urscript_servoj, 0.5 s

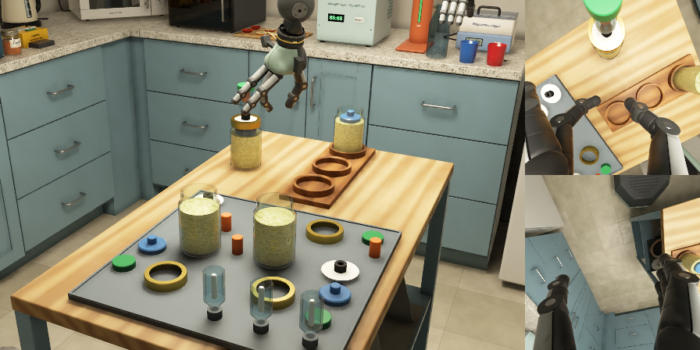R joints -36 135 38 111 -69 29 55, 492 -322 333, 0 0 -100, 0 100 0, 126, tips 0 -75 145, 23 74 147, 0 74 147, -23 74 147. L joints 105 39 -120 80 -58 10 -160, 670 280 194, 22 -10 -97, -39 -92 0, 34, tips 0 27 145, 23 -103 129, 0 -25 146, -23 -102 129. Torso joints 840. Base. Camera -106 1401 615, 54 -74 -40, -80 -60 1
servoj([-0.6323, 2.3488, 0.6617, 1.9449, -1.2029, 0.5060, 0.9555]) # right
rq_move(0) # right
set_thumb([0.000, -0.075, 0.145]) # right
set_index([0.023, 0.074, 0.147]) # right
set_middle([0.000, 0.074, 0.147]) # right
set_ring([-0.023, 0.074, 0.147]) # right
servoj([1.8266, 0.6801, -2.0896, 1.3978, -1.0169, 0.1784, -2.7892]) # left
rq_move(185) # left
set_thumb([0.000, 0.027, 0.145]) # left
set_index([0.023, -0.103, 0.129]) # left
set_middle([0.000, -0.025, 0.146]) # left
set_ring([-0.023, -0.102, 0.129]) # left
set_torso([0.840])
set_base([0.000, 0.000, 0.0000])

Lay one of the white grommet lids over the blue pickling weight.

servoj([-0.6311, 2.3498, 0.6618, 1.9439, -1.2042, 0.5078, 0.9547]) # right
servoj([1.7803, 0.7297, -2.1965, 1.1291, -0.9301, 0.3203, -2.9877]) # left
set_ring([-0.023, -0.102, 0.130]) # left
set_torso([0.839])
set_base([0.000, 0.000, 0.0001])
